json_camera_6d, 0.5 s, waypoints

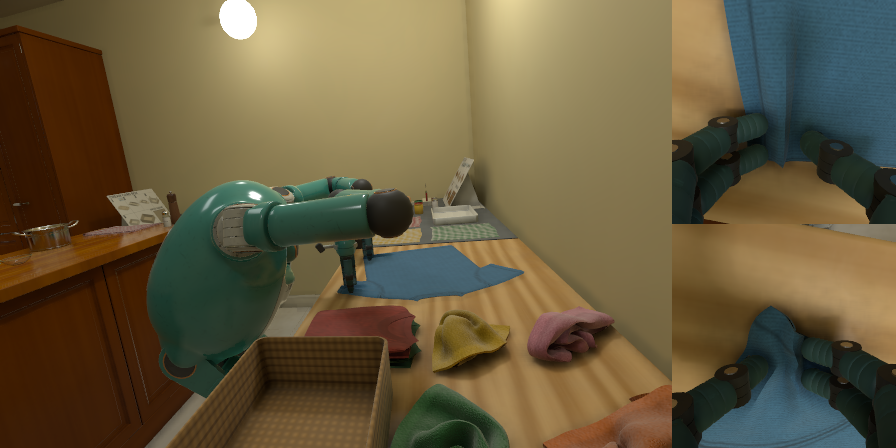R 40 170 1017, 12 98 19, 1 -19 98, 21, tips 0 -19 145, 12 19 146, -12 19 146. L 117 109 1289, 12 98 18, -1 18 -98, 21, tips 0 19 145, 12 -19 146, -12 -18 146. Base. Camera 1156, -12 -98 -18
{"right": {"position": [0.040, 0.170, 1.017], "rotation": [-0.993, 0.119, 0.029, 0.006, -0.188, 0.982], "gripper": 0.021, "thumb": [0.000, -0.019, 0.145], "index": [0.012, 0.019, 0.146], "middle": [-0.012, 0.019, 0.146]}, "left": {"position": [0.117, 0.109, 1.289], "rotation": [0.992, -0.120, -0.031, -0.008, 0.184, -0.983], "gripper": 0.021, "thumb": [0.000, 0.019, 0.145], "index": [0.012, -0.019, 0.146], "middle": [-0.012, -0.018, 0.146]}, "base": [0.000, 0.000, 0.000]}

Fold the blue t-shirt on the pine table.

{"right": {"position": [0.041, 0.173, 1.017], "rotation": [-0.993, 0.117, 0.029, 0.007, -0.184, 0.983], "gripper": 0.009, "thumb": [0.000, -0.012, 0.145], "index": [0.012, 0.014, 0.147], "middle": [-0.012, 0.013, 0.146]}, "left": {"position": [0.117, 0.113, 1.284], "rotation": [0.993, -0.116, -0.031, -0.009, 0.183, -0.983], "gripper": 0.006, "thumb": [0.000, 0.011, 0.146], "index": [0.012, -0.011, 0.146], "middle": [-0.012, -0.011, 0.146]}, "base": [0.000, 0.000, 0.000]}
